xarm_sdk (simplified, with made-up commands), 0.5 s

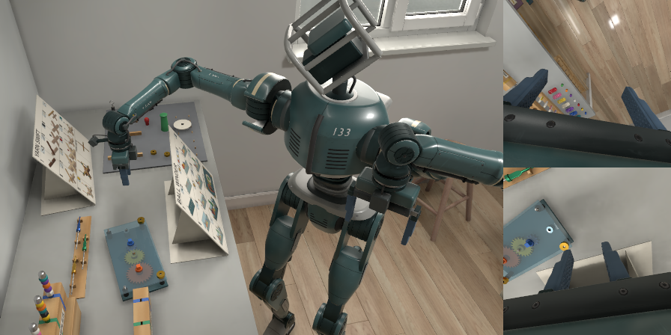R 336 -559 963, 1 0 -100, -75 -66 -1, 43. L 358 260 1249, 0 0 -100, -4 100 0, 110. Base. Camera 1054 414 1932, -65 -43 -63, -57 82 2
right.set_servo_cartesian([335.5, -558.6, 962.6, -179.7, -0.3, -48.9])
right.set_gripper_position(330)
left.set_servo_cartesian([358.3, 260.0, 1248.7, 179.9, 0.0, -177.7])
left.set_gripper_position(850)
base.move(0.0, 0.0, 0.0)

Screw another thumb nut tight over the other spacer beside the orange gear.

right.set_servo_cartesian([276.0, -666.1, 945.2, -179.9, -0.4, -37.3])
